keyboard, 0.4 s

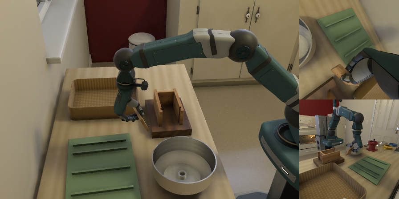R -38 717 898, 53 81 25, -74 59 -33, 5, tips 15 27 126, 19 47 120, 4 47 114. Base. Camera 853, 1 58 82, 100 -1 0

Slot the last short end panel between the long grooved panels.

> d77 r42 w35 k1 q44 l3 x5
